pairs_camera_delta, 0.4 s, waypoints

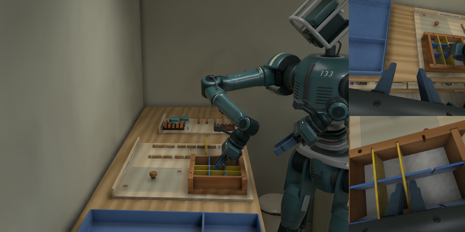R 155 200 1653, -56 78 27, 9 -27 96, 13. L 322 100 1341, -73 58 37, 26 -27 93, 40. Base. Camera 702, -2 -96 -27

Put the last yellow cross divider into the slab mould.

R: position x=+0 y=-19 z=-4 rotation rx=+0.0 ry=+0.0 rz=+0.1 grip=+15 | base forward=+0 left=+0 turn_left=+0.0
